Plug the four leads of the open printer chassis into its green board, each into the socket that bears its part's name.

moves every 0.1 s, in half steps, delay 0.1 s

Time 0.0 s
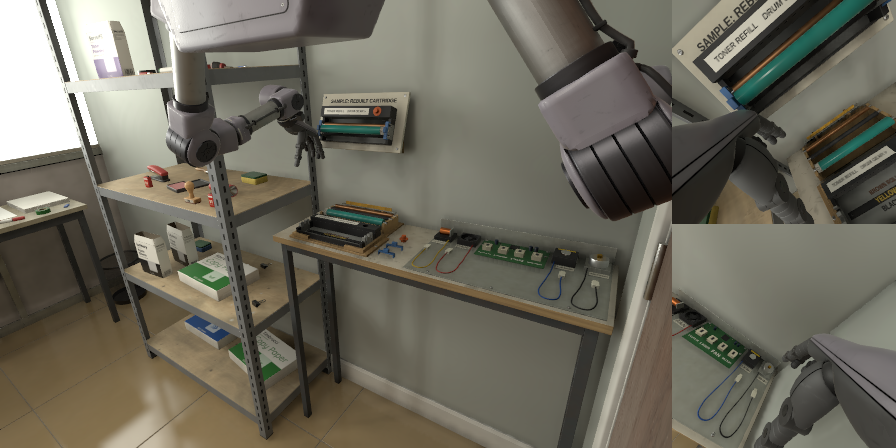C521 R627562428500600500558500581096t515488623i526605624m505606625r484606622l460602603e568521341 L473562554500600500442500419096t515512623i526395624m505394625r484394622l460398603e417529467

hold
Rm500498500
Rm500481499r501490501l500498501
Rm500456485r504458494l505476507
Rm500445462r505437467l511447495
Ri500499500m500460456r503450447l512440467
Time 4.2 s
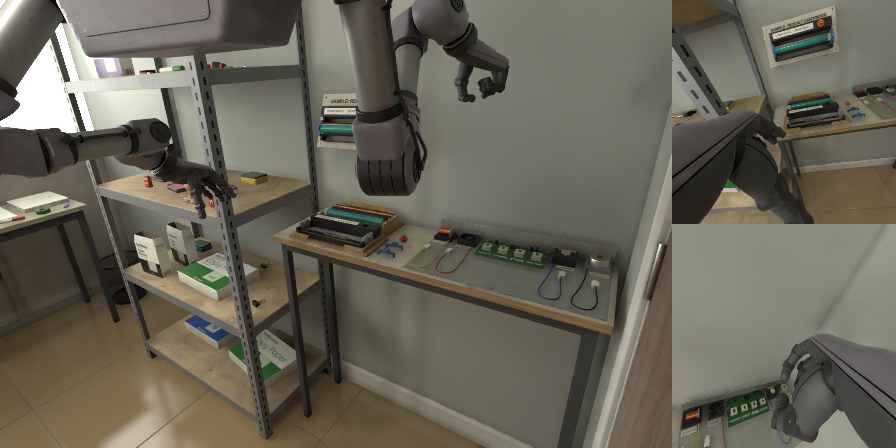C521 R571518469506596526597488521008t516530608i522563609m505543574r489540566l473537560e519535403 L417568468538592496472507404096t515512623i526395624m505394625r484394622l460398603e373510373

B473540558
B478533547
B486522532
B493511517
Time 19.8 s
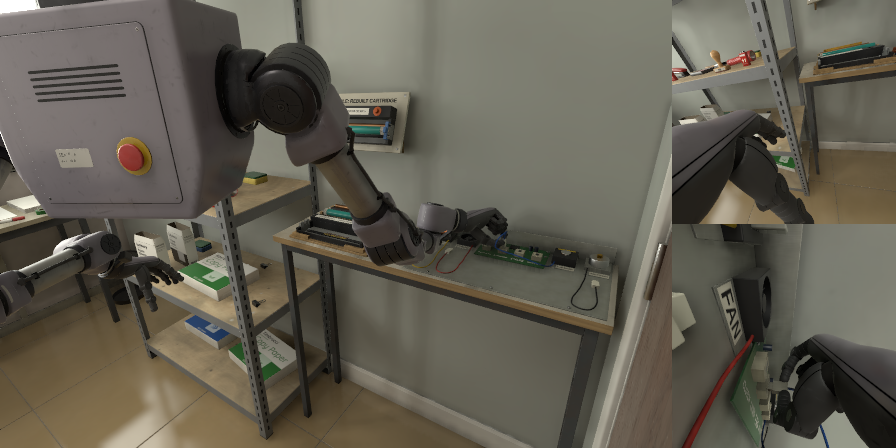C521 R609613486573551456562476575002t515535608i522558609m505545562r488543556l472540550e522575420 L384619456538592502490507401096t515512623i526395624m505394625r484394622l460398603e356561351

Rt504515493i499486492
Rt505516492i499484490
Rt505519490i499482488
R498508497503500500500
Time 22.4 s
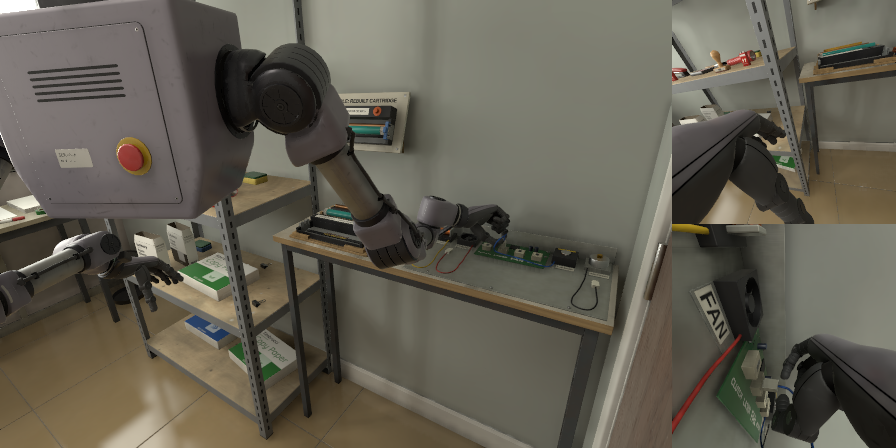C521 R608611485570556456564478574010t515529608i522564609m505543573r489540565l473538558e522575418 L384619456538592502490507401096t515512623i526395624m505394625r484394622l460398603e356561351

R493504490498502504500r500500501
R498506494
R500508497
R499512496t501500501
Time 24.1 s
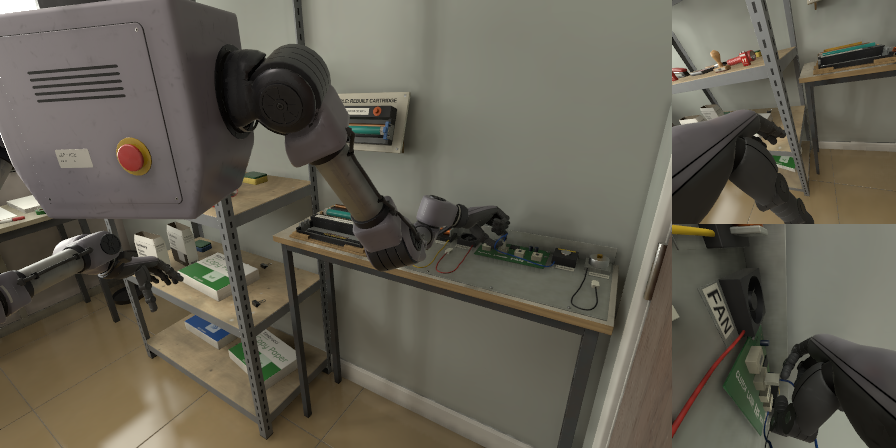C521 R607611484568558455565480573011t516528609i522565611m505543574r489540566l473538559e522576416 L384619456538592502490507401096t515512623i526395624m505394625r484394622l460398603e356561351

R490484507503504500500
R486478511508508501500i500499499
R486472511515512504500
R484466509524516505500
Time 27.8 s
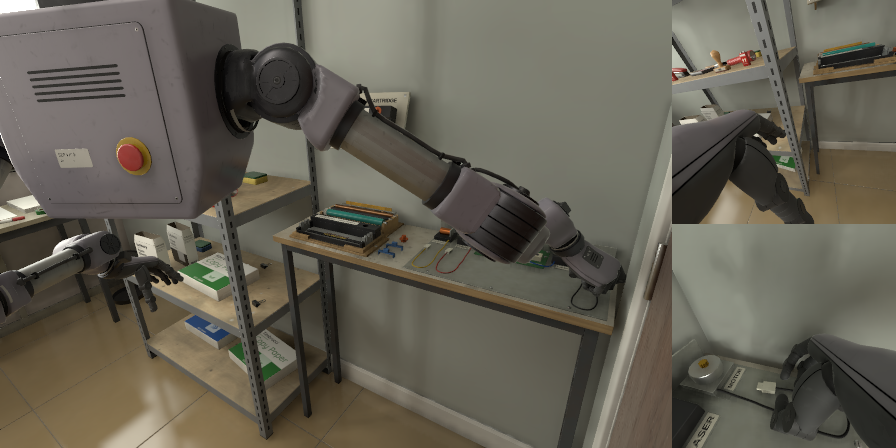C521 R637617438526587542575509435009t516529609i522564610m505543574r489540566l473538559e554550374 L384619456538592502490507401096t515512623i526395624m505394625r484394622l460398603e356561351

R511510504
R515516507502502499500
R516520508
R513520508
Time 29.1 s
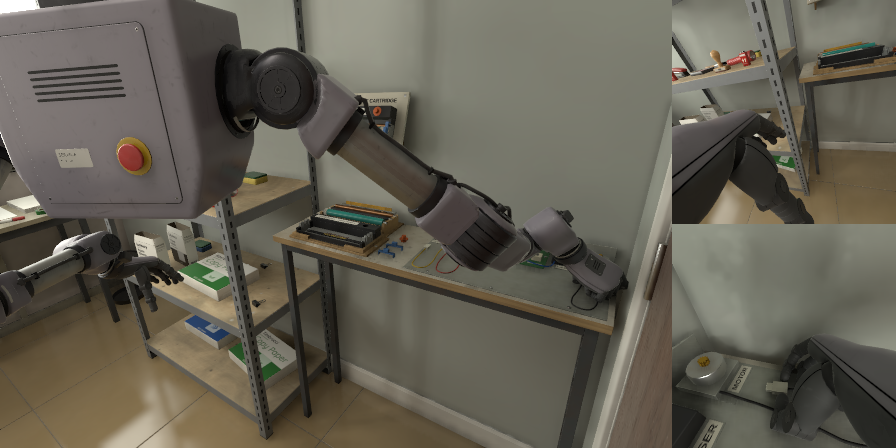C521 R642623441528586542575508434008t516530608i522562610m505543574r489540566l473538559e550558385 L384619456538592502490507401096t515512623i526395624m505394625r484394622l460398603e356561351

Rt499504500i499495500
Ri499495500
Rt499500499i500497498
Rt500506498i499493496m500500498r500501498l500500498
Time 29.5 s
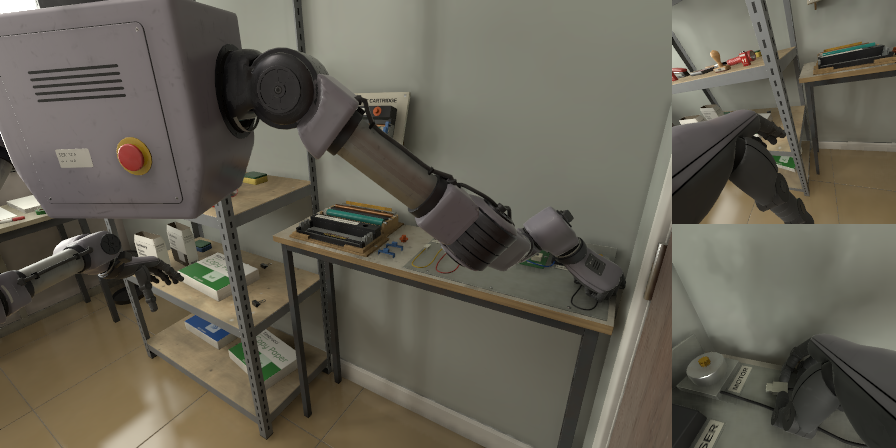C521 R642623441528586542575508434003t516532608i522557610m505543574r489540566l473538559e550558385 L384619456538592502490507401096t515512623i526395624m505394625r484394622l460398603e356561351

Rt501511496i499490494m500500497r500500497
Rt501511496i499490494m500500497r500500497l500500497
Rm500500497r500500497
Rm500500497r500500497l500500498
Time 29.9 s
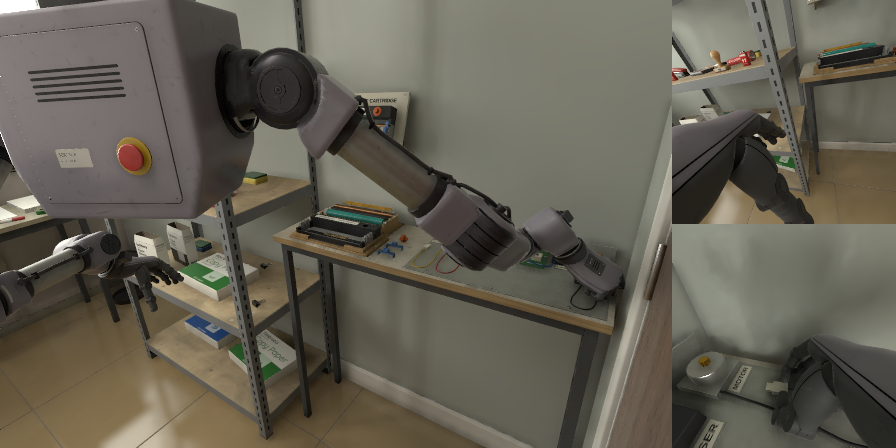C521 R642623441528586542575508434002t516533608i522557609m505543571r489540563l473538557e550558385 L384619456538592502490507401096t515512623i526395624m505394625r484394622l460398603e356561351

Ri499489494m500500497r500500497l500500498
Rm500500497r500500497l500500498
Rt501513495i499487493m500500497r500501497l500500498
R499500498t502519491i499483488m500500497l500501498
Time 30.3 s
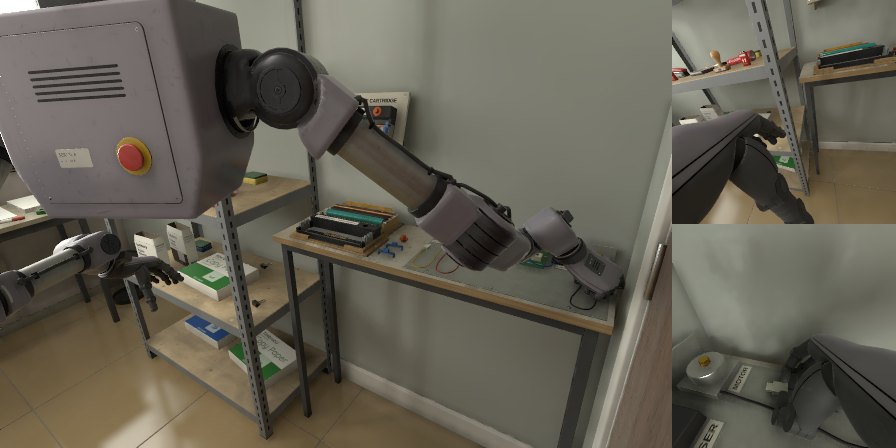C521 R642623441528586542575508434002t516533608i522557610m505544567r489540559l473538554e550558385 L384619456538592502490507401096t515512623i526395624m505394625r484394622l460398603e356561351

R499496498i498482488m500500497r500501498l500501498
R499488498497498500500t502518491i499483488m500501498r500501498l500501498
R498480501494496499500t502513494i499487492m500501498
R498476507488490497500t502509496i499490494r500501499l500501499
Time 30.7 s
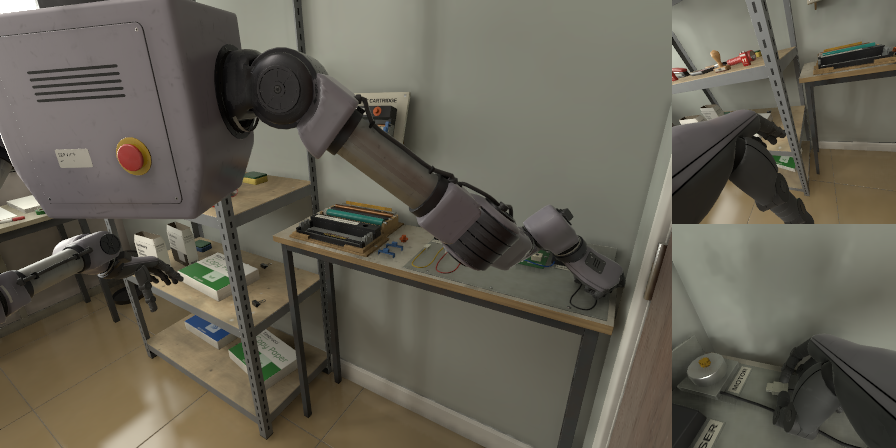C521 R641622440528587541575507434002t515533608i522557610m505544564r488542556l473539552e550557384 L384619456538592502490507401096t515512623i526395624m505394625r484394622l460398603e356561351

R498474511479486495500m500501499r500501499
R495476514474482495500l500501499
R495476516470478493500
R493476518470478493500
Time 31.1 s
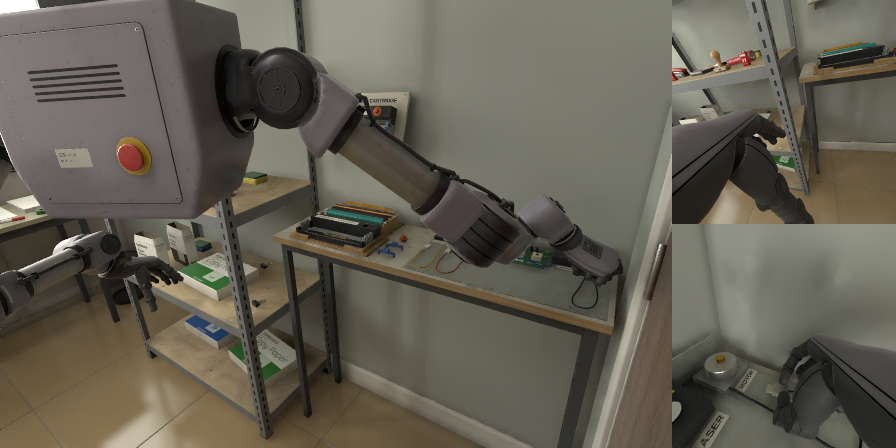C521 R641616442527592530582494443002t515533608i522556610m505545562r488543555l472540551e551556384 L384619456538592502490507401096t515512623i526395624m505394625r484394622l460398603e356561351

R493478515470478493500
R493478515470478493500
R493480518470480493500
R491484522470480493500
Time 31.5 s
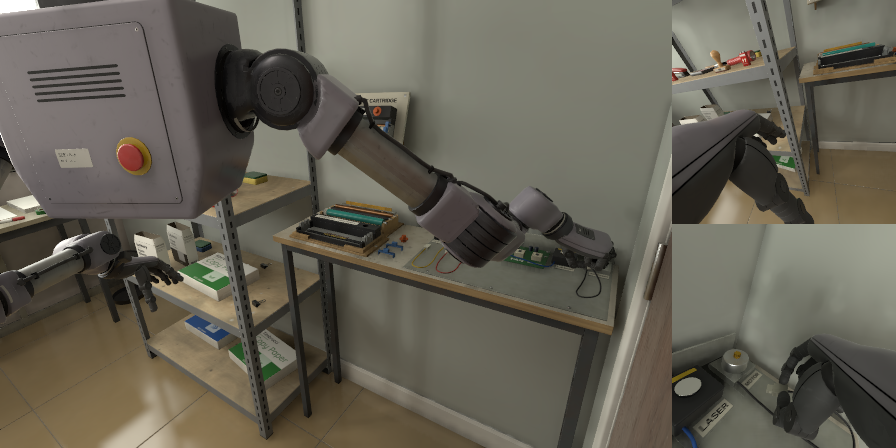C521 R639611445529595512589478461002t515533608i522556610m505545562r488543555l472540551e550557386 L384619456538592502490507401096t515512623i526395624m505394625r484394622l460398603e356561351

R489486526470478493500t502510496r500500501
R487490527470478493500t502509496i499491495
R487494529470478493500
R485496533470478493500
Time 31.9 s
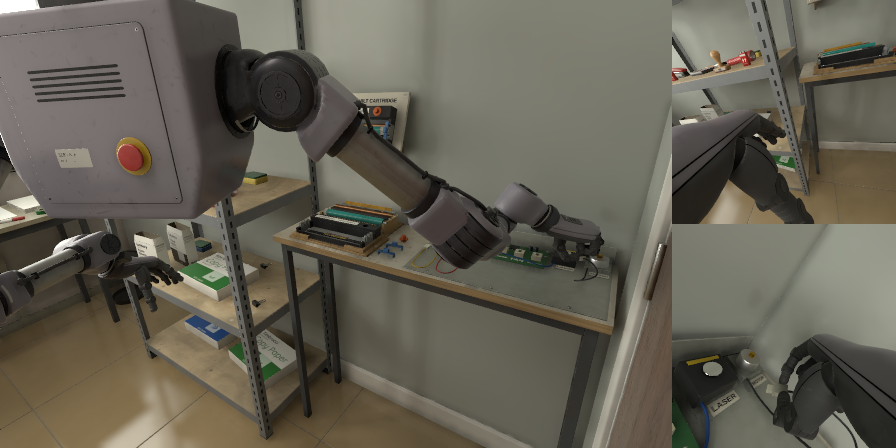C521 R637609450533594495592466482002t515533608i522556610m505545562r488543556l472540551e548561391 L384619456538592502490507401096t515512623i526395624m505394625r484394622l460398603e356561351

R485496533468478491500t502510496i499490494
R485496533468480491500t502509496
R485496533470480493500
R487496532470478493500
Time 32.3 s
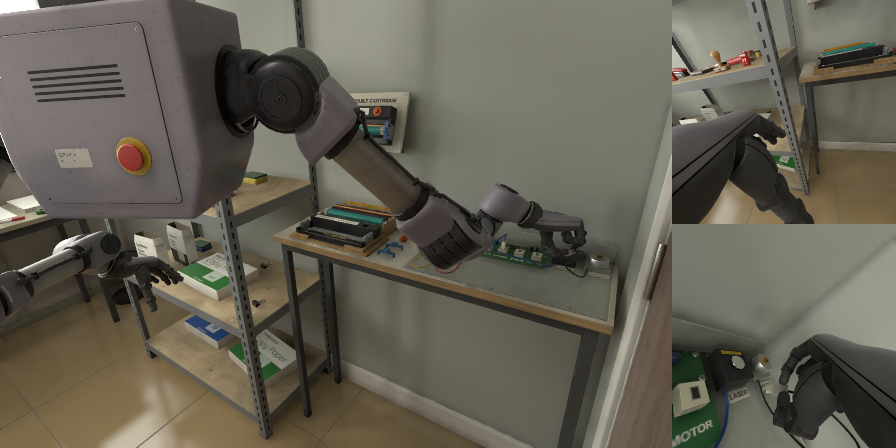C521 R634607457541589479591459506002t515533608i522556610m505545562r488543556l472540551e543565399 L384619456538592502490507401096t515512623i526395624m505394625r484394622l460398603e356561351

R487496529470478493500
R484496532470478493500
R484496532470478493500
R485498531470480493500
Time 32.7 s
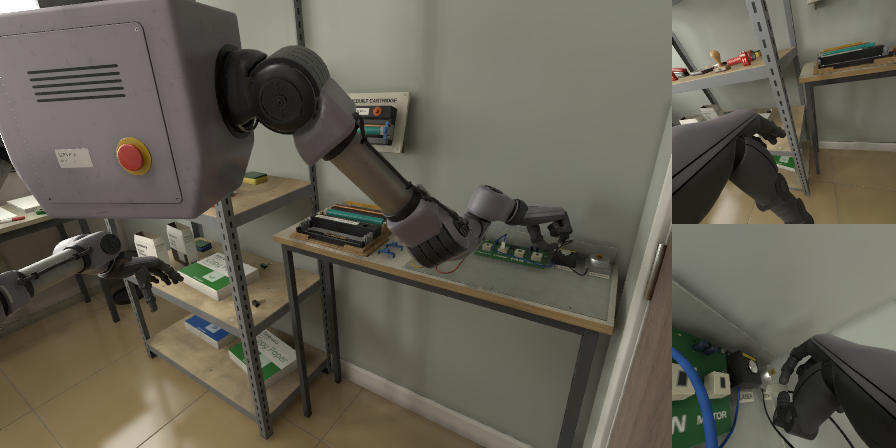C521 R631606463550580467586459531002t515533608i522556610m505545562r488543556l472540551e539567404 L384619456538592502490507401096t515512623i526395624m505394625r484394622l460398603e356561351

R487498529470480493500
R486500528470478493500
R487502527470478493500
R489506523470478493500
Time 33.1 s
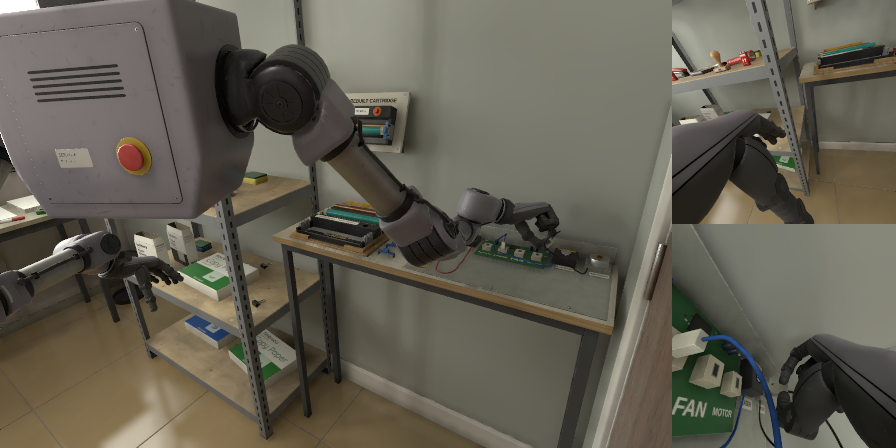C521 R628605469561568458577464553002t515533608i522556610m505545562r488543556l472540551e536569409 L384619456538592502490507401096t515512623i526395624m505394625r484394622l460398603e356561351

R490508520470478493500
R491510519471480494500
R492514516476482495500
R494516512482486496500
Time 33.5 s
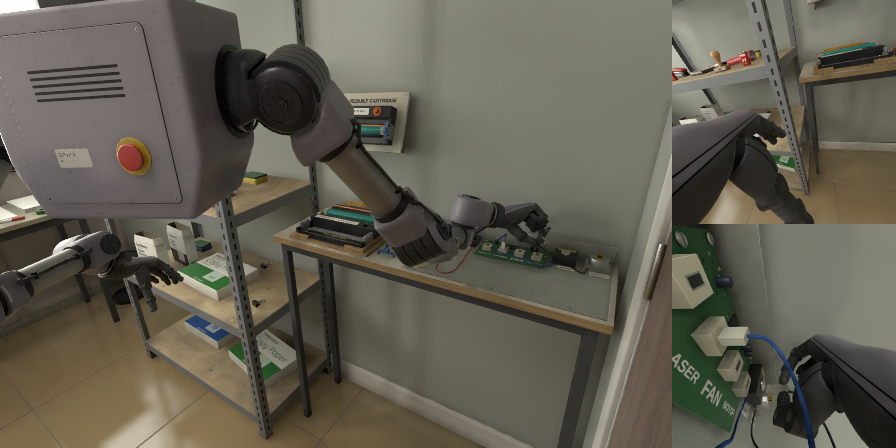C521 R627607473570555455566474571002t515533608i522556610m505545562r488543556l472540551e533570411 L384619456538592502490507401096t515512623i526395624m505394625r484394622l460398603e356561351

R496520505489492498500
R500518503
R500514500
hold
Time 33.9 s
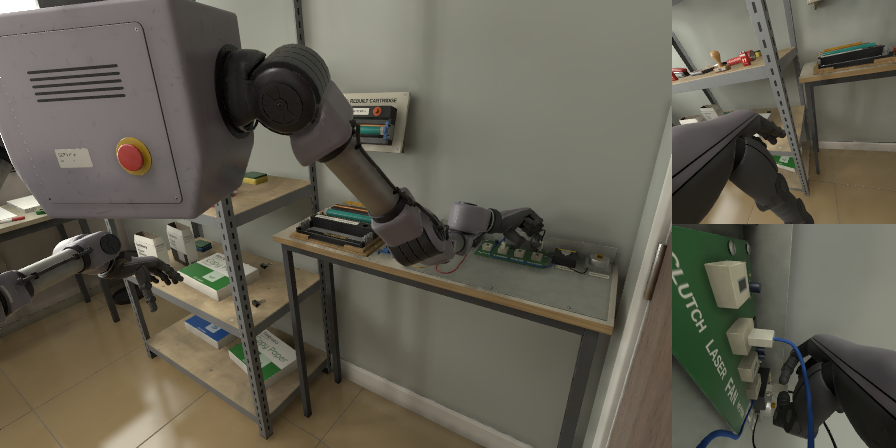C521 R626610475574550455562478576002t515533608i522556610m505545562r488543556l472540551e532571413 L384619456538592502490507401096t515512623i526395624m505394625r484394622l460398603e356561351

R500502500
hold
hold
R498502501504500495500
R497506502508500491500
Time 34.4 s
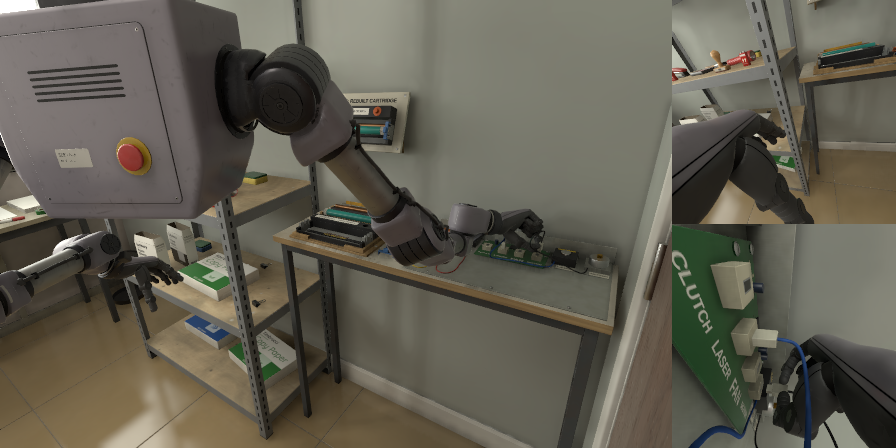C521 R626611475573551455562478576002t515533608i522556610m505545562r488543556l472540551e532571413 L384619456538592502490507401096t515512623i526395624m505394625r484394622l460398603e356561351

R497510502
R500508500503500498500
R502506499
R502508499
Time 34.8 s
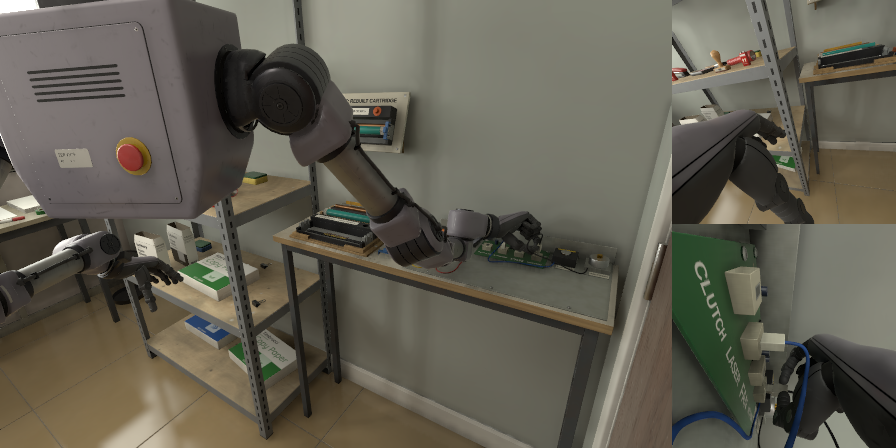C521 R626612475576550457561473575002t515533608i522556610m505545562r488543556l472540551e531571413 L384619456538592502490507401096t515512623i526395624m505394625r484394622l460398603e356561351

R499508498503500500500
R498510497504500502500t502510496
R499508496504500502500t502512495i499488493
Rt503514494i499487492
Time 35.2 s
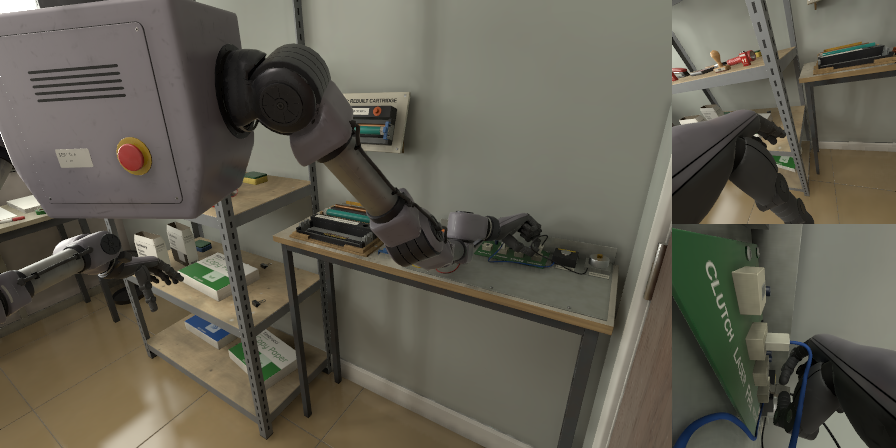C521 R626614475575551458561471574002t514533608i522556610m505545562r488543556l472540551e531571413 L384619456538592502490507401096t515512623i526395624m505394625r484394622l460398603e356561351

Rt504516492i499485490
Rt504518491i499483489
Rt504520489i498481487
Rt504521489
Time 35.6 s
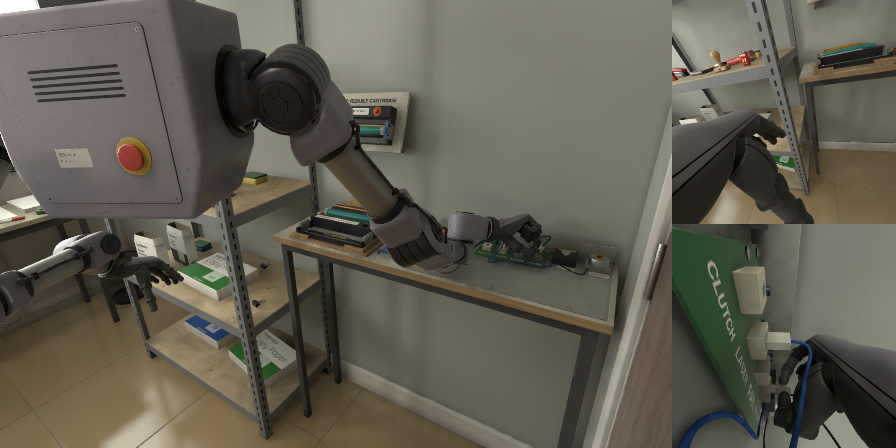C521 R626614475575551459561471574002t514533608i522556610m505545562r488543556l472540551e531571413 L384619456538592502490507401096t515512623i526395624m505394625r484394622l460398603e356561351

R499500498i499480486
R500494497
R502484496503502500500t504519490i498482487
R504474495510508503500t504514493i499486491r500501499l500501500
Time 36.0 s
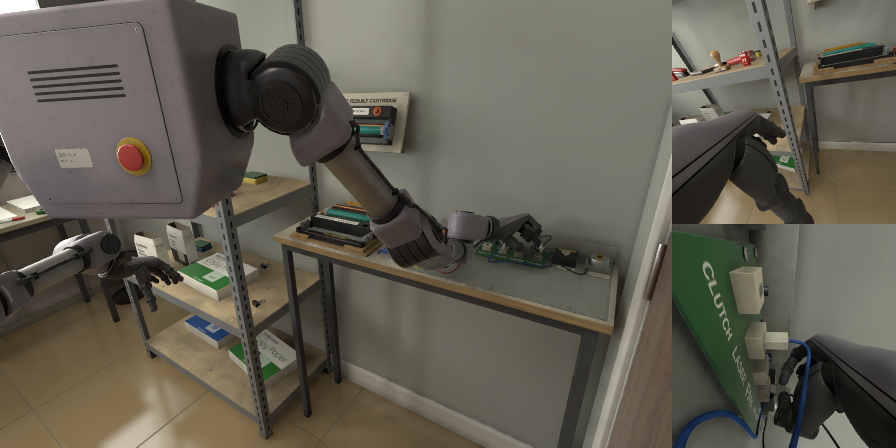C521 R626613474575552459561471574002t514534609i522556611m505545562r488543556l472540551e531571412 L384619456538592502490507401096t515512623i526395624m505394625r484394622l460398603e356561351

R504470492518514504500t503511495i499489494
R506468488525518504500
R507468485529520506500
R508468484530522507500i499489493r500499500
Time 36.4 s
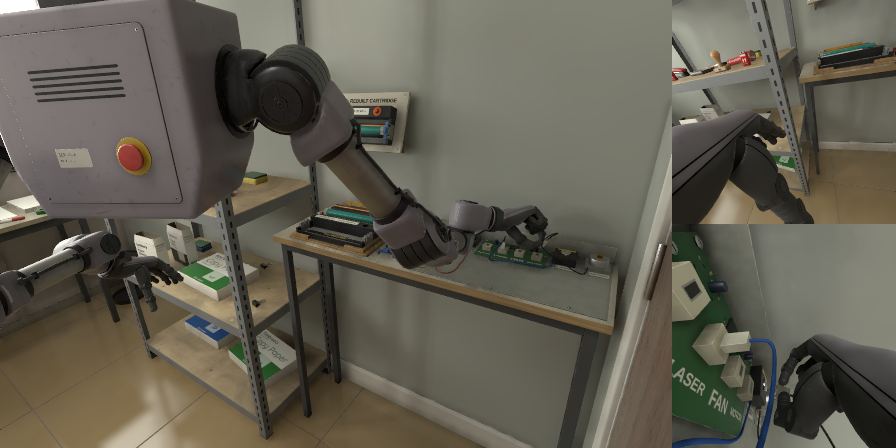C521 R627607472569560459569462562002t514533609i522556611m505545562r488544555l472541551e533571410 L384619456538592502490507401096t515512623i526395624m505394625r484394622l460398603e356561351

R508468484529522506500
R508468484529522506500
R509470481530524507500
R509476481530522507500
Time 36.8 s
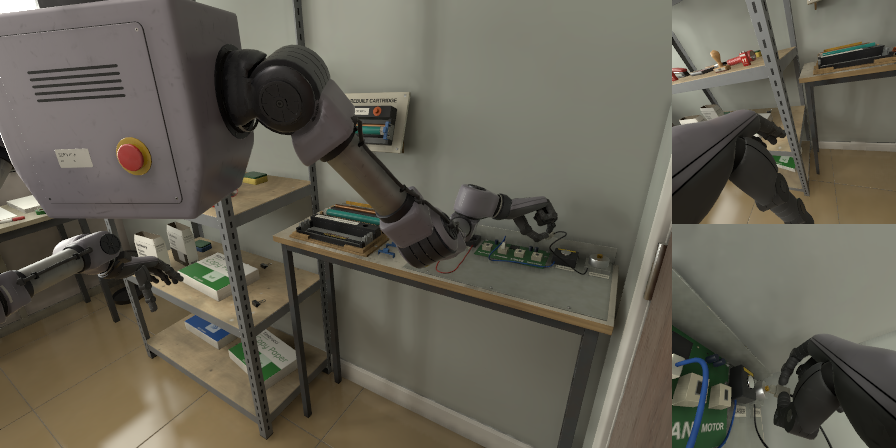C521 R628600469559572464580455540002t514533609i522556611m505545562r488543555l472541551e536569408 L384619456538592502490507401096t515512623i526395624m505394625r484394622l460398603e356561351

R512484479529522506500
R514498472529522506500
R516508468530524507500
R517516465530522507500
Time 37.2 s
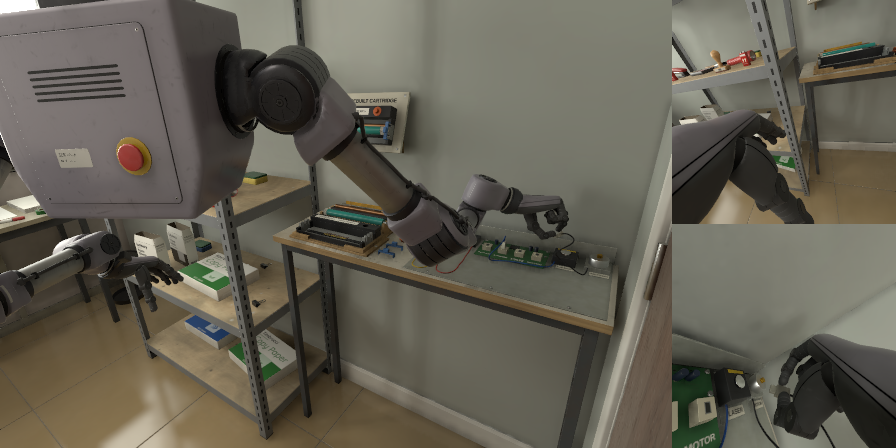C521 R630599464549583473587453514002t514533609i522556611m505545562r488543555l472541551e540567405 L384619456538592502490507401096t515512623i526395624m505394625r484394622l460398603e356561351

R517520465529522506500
R518520464529522506500
R517520465530522507500
R517518463530522507500
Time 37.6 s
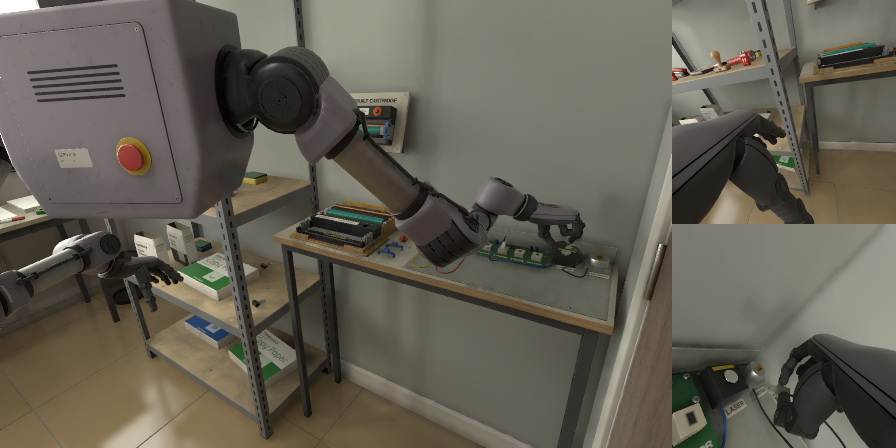C521 R634603457541590485590457489002t514533609i522556611m505545562r488543555l472541551e543565401 L384619456538592502490507401096t515512623i526395624m505394625r484394622l460398603e355561351

R517518463529522506500
R518520464529522506500
R517520465530520507500
R516520464530522507500
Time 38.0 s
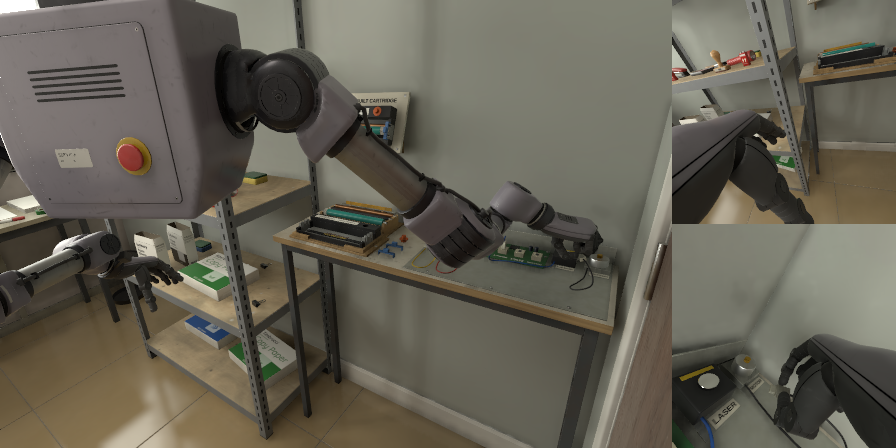C521 R638608449536593500588467465002t514533609i522556611m505545562r488543555l472541551e546562395 L384619456538592502490507401096t515512623i526395624m505394625r484394622l460398603e355561351

R515520467530522507500
R513522471530522507500
R511522477529520506500
R509524481529522506500
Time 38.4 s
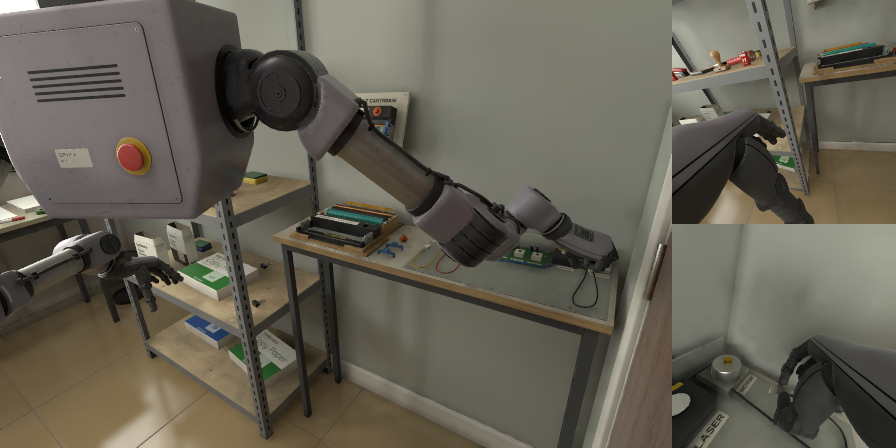C521 R641613443532593517582482445002t514533609i522556611m505545562r488543555l472541551e549559389 L384619456538592502490507401096t515512623i526395624m505394625r484394622l460398603e355561351

R507524485530522507500
R504522489529522509500
R503522490528520507500
R502522493521516505500
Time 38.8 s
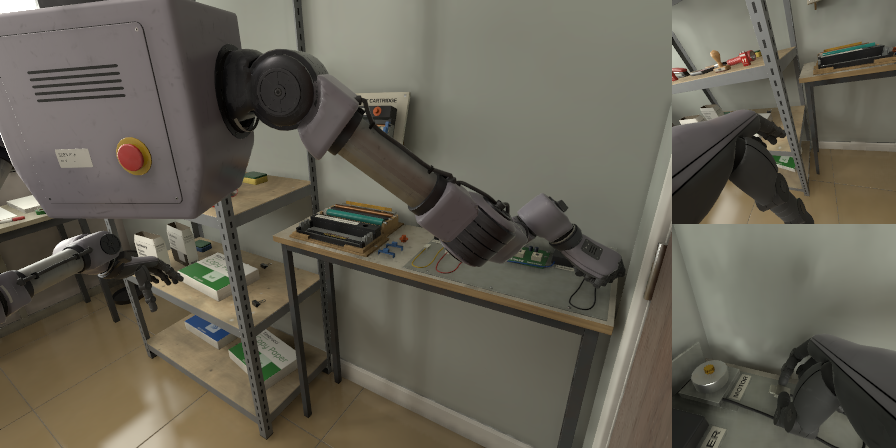C521 R642618441531590532572500430002t514533609i522556611m505545562r488543555l472541551e550557387 L384619456538592502490507401096t515512623i526395624m505394625r484394622l460398603e356561351

R502524493514510502500
R500520497508504501500
R499516498
R499514498
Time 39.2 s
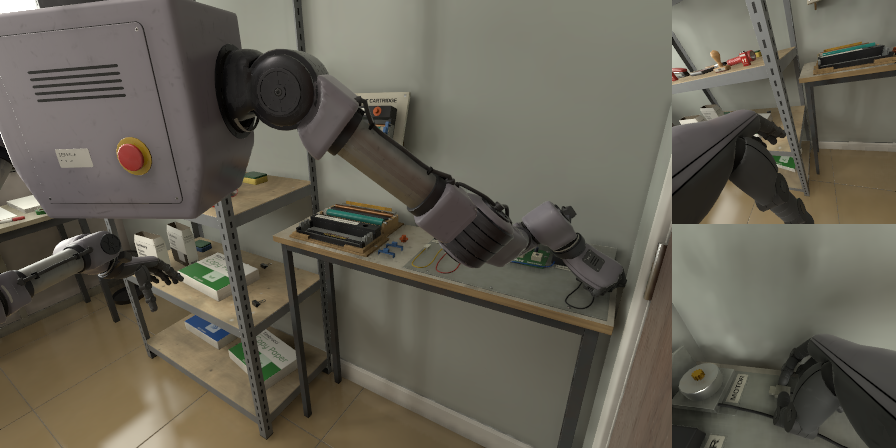C521 R642621440532586539567509426002t514533609i522556611m505545562r488543555l472541551e550558387 L384619456538592502490507401096t515512623i526395624m505394625r484394622l460398603e356561351

R497514500t501506498i500495497
Rt500501501i500500501
Rt499500501i500501501
Rt499499500i500501500
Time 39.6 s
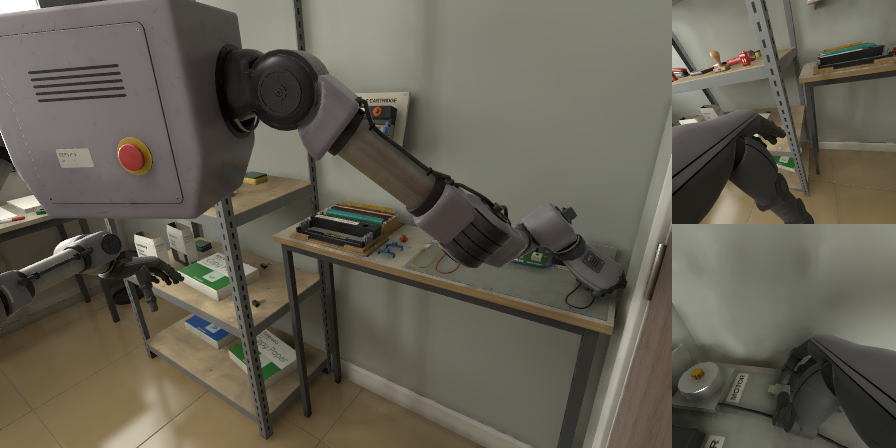C521 R643622440532587539567509426003t515532609i522556611m505545562r488543555l472541551e549559388 L384619456538592502490507401096t515512623i526395624m505394625r484394622l460398603e356561351

Ri500501499
Rt499498500i500501499
Rt500494500i501506499m500500501r500499501l500499501
Rt500492501i501509499m500499505r500499505l500499504
Rt501492500i501506499m500498507r500498508l500499504
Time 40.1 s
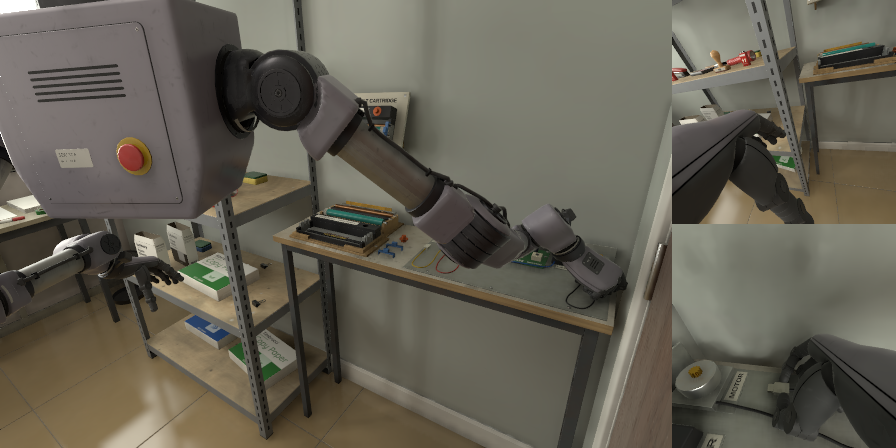C521 R642623440532587539567509426007t515531608i522559611m505545562r488543555l472541551e549559388 L384619456538592502490507401096t515512623i526395624m505394625r484394622l460398603e356561351

Ri500502500m500498508r500498508l500499504
R500498500t501500500i500499500m500500507r500499506l501498506
R500494500i500497499
R499488498t500510498i499491496m500501500r500500499l500499501
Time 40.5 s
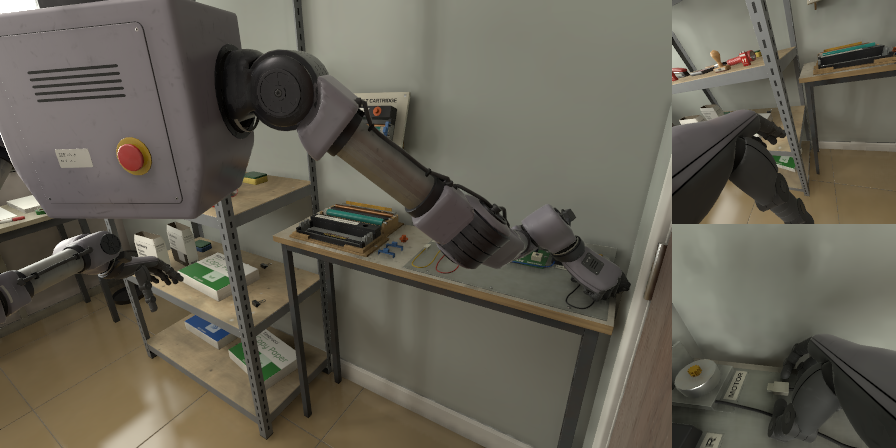C521 R642623440531587539567509426015t516523608i523565610m505543572r489540564l473539557e549559388 L384619456538592502490507401096t515512623i526395624m505394625r484394622l460398603e356561351

R496482495t501517494i499485492m500500497r500500497l500500497
R488480491t499500500i500503501m500500501r500500501l500500501
R481480487t500496501i501506503l500500502
R481484487t499493504i501510505
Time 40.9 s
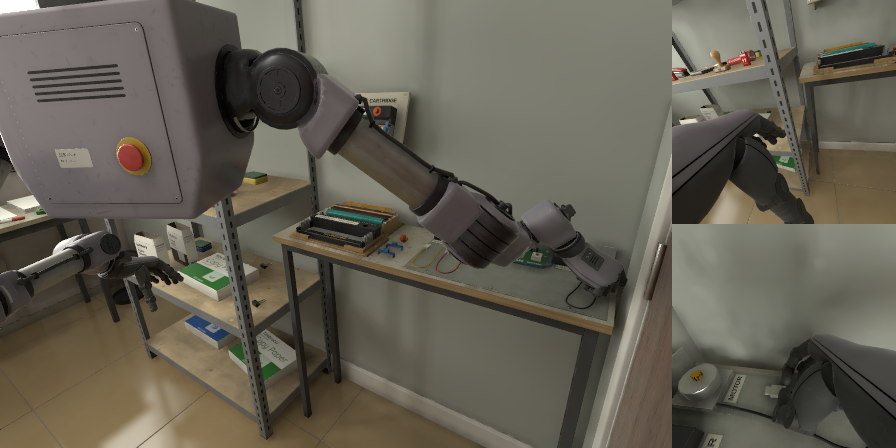C521 R641620439532587539567508426000t516536605i522555605m505544572r489540564l473538557e551556384 L384619456538592502490507401096t515512623i526395624m505394625r484394622l460398603e356561351

R484488489t500498502m500500501
R491494494i500502501
R496498498
hold
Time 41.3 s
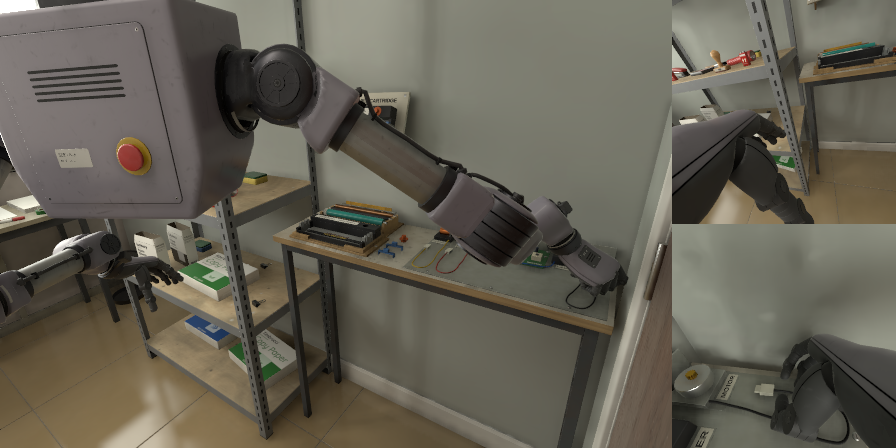C521 R637617436532587538567508426010t516529609i522564610m505544574r489540566l473538560e553552377 L384619456538592502490507401096t515512623i526395624m505394625r484394622l460398603e356561351

hold
hold
R504506502
R512510506500498500500
R517516510501496502500
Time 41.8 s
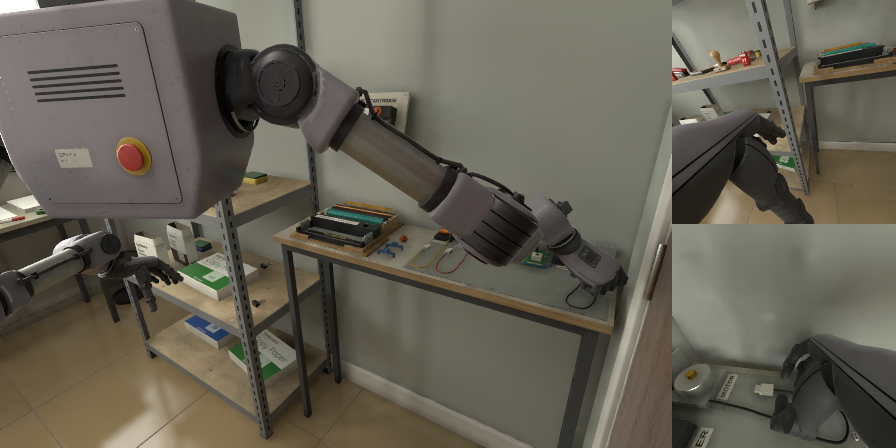C521 R638617437532587538567508426010t516529609i522564610m505544574r489540566l473538560e553553377 L384619456538592502490507401096t515512623i526395624m505394625r484394622l460398603e356561351

R520522510501494502500
R514522509
R508520507
R504516505
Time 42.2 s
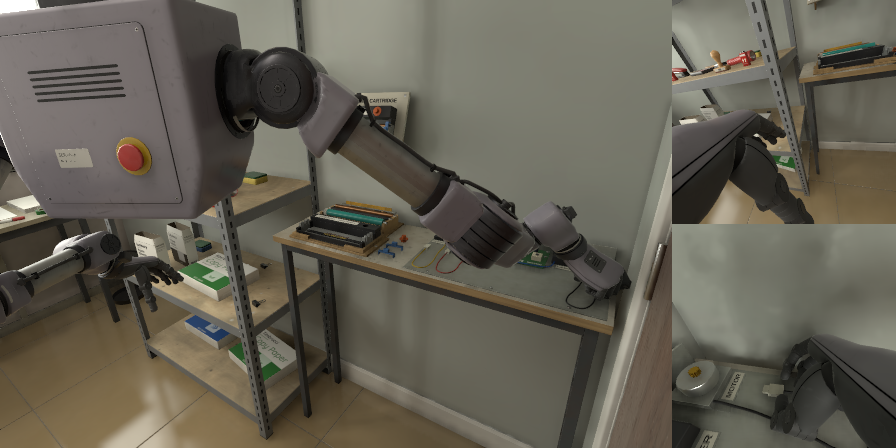C521 R641622439529587540569510429010t516529609i522564610m505544574r489540566l473538560e551557384 L384619456538592502490507401096t515512623i526395624m505394625r484394622l460398603e356561351

R501512502
hold
hold
Rt499501500i500499500
Rt499505500i499495500
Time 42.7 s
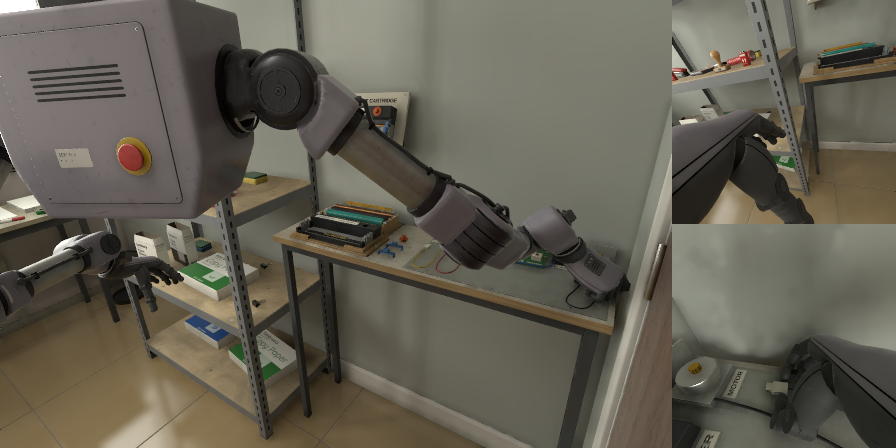C521 R642623440530587540569509429009t516529608i522564609m505544574r489540566l473538560e550558386 L384619456538592502490507401096t515512623i526395624m505394625r484394622l460398603e356561351

hold
Ri500496500
Ri500495500
Rt500499500i500498499
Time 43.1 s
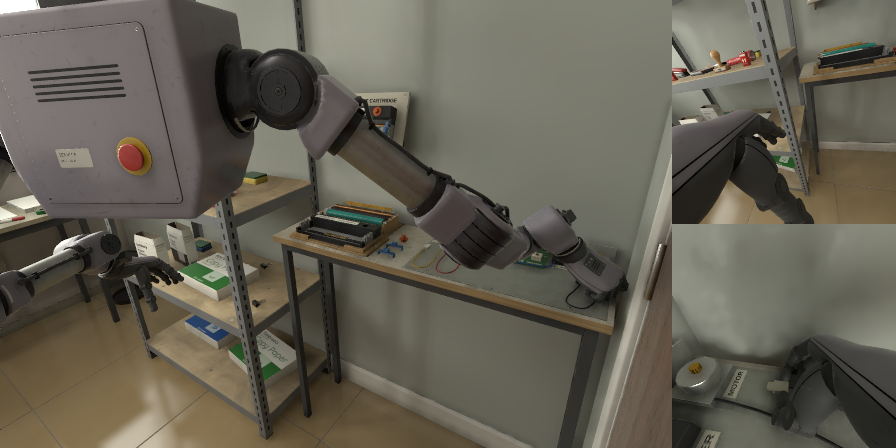C521 R642623440530587540569509429003t516533608i522559609m505544574r489540566l473538560e550558387 L384619456538592502490507401096t515512623i526395624m505394625r484394622l460398603e356561351

Rt500503498i499495497m500500497r500500497l500500498
Rt501508497i500492495
Rt501509497m500500497r500500497l500500497
Rt500510497i499491496m500500497r500500497
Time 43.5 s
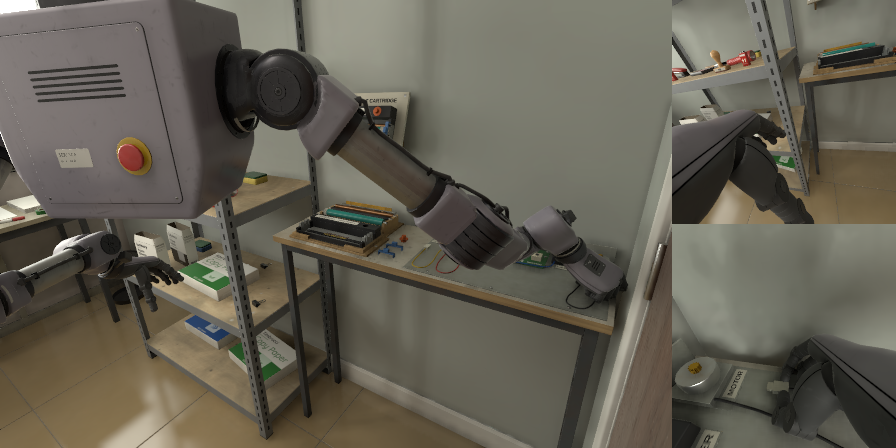C521 R642623440530587540569509429002t516533607i522558608m505544572r489540563l473538558e549558387 L384619456538592502490507401096t515512623i526395624m505394625r484394622l460398603e356561351

Rm500500497l500500498
Rm500500497r500500497l500500498
Ri499490495m500500497r500500497l500500498
Rt501512495i499488493m500500497l500500498
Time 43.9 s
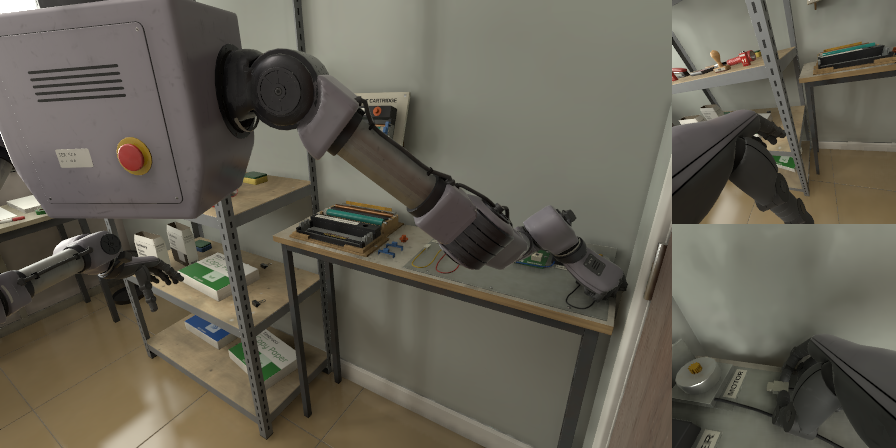C521 R642623440530587540569509429002t516534607i522557609m505544568r489540560l473538555e549558387 L384619456538592502490507401096t515512623i526395624m505394625r484394622l460398603e356561351

R499502498t502517492i499484490m500500497r500501498l500501498
R497498500t502518491i498483489m500500497r500501498l500501498
R497490500497498500500t502519491m500501498l500501498
R498482501494496499500t503517492i499483490m500501498r500501498
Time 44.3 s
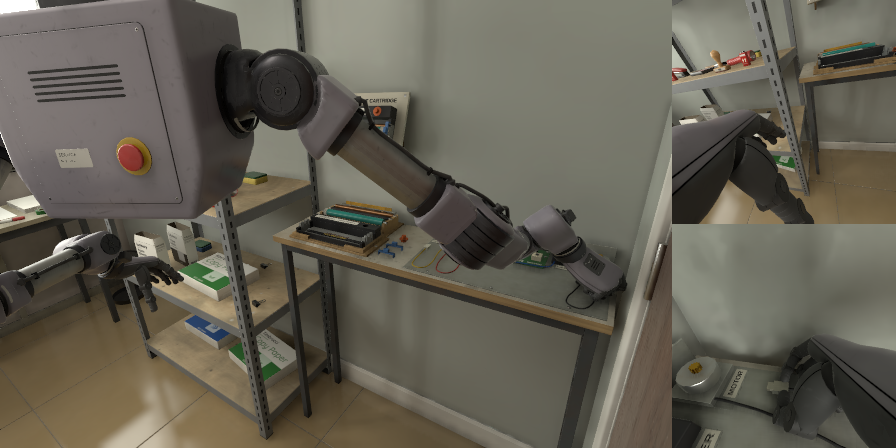C521 R642623440530587540569509429001t515534607i522557609m505544564r488541557l473539552e550558386 L384619456538592502490507401096t515512623i526395624m505394625r484394622l460398603e356561351

R499476506488492497500t502512495i499487493m500501498l500501499
R497476510482486496500t502508497i499491495r500501499l500501499
R495478514476482495500r500501499
R495478514471480494500r500501500l500501499
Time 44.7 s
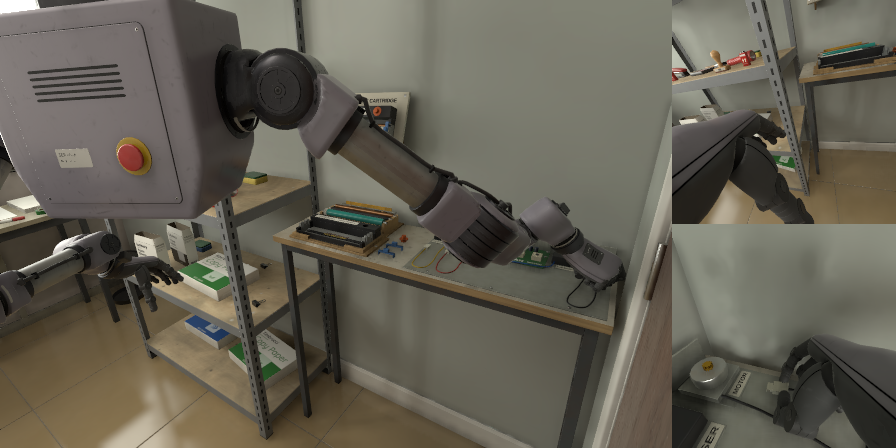C521 R641618441529590533575500434002t515534608i522557610m505545562r488542556l472540551e551557385 L384619456538592502490507401096t515512623i526395624m505394625r484394622l460398603e356561351

R495478516469480495500
R492478516469478495500
R493478515471478494500
R493480515471480494500
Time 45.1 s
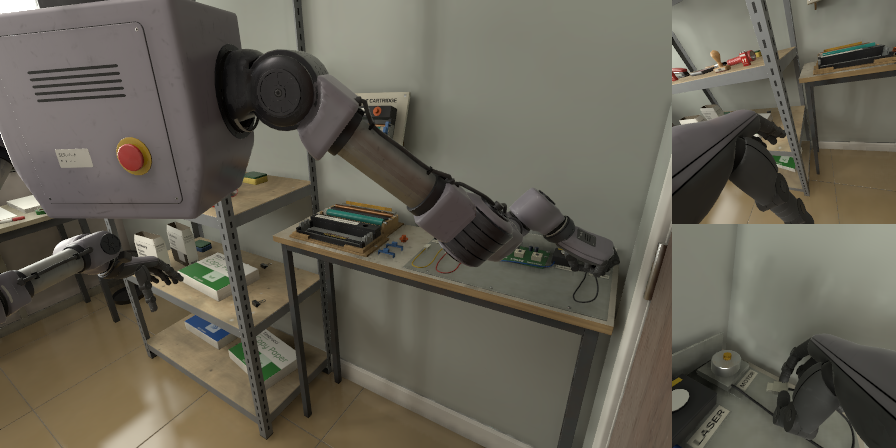C521 R640613443529594516584483449002t515534608i522557610m505545562r488543556l472540550e550558388 L384619456538592502490507401096t515512623i526395624m505394625r484394622l460398603e356561351

R493480518471478494500
R491484522471478494500
R489488523471480494500
R489492528471480494500
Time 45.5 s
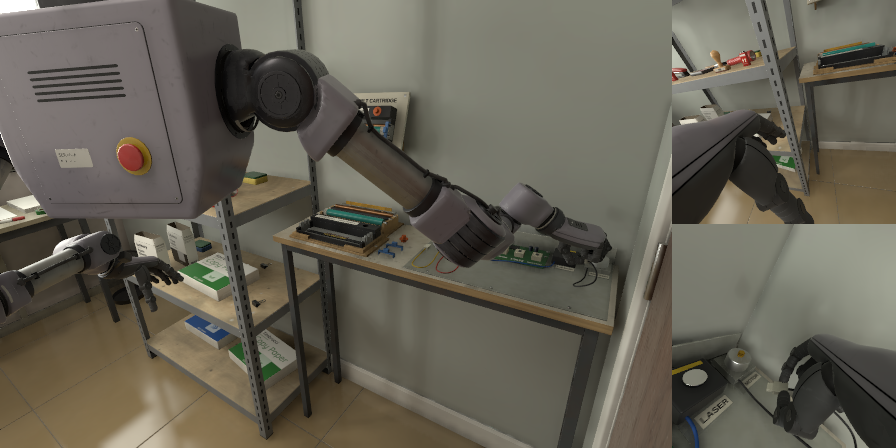C521 R638610447531595500590470468002t515534608i522557610m505545562r488543556l472540550e548560391 L384619456538592502490507401096t515512623i526395624m505394625r484394622l460398603e356561351

R487496532471478494500
R487496532471478494500
R485496531471478494500
R485496531471480494500
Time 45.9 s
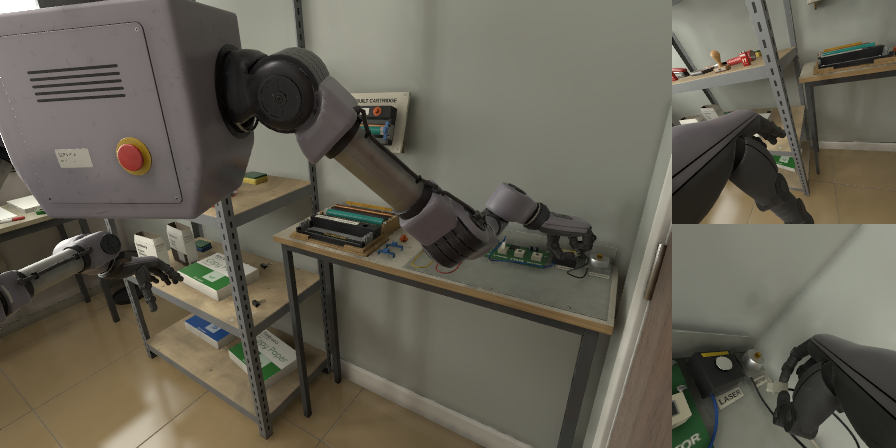C521 R636608453537592484592462491002t515534608i522557610m505545562r488543556l472540550e545563398 L384619456538592502490507401096t515512623i526395624m505394625r484394622l460398603e356561351

R485496531471480494500
R485496531471478494500
R485496531471478494500
R487498529471480494500
